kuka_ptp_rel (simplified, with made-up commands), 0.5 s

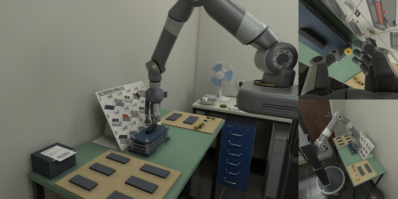R joints -22 46 -26 109 25 38 14, 572 4 100, 0 0 -100, 62 -78 0, 30, tips 0 -27 176, 30 25 178, 0 25 178, -30 25 178. Torso joints 877. Base. Camera 89 968 481, 46 -85 -24, -88 -48 2

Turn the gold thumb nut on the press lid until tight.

PTP_REL {A1 11.45, A2 -2.55, A3 13.95, A4 0.03, A5 -16.81, A6 -4.15, A7 -44.66}
GRIP(29.4)
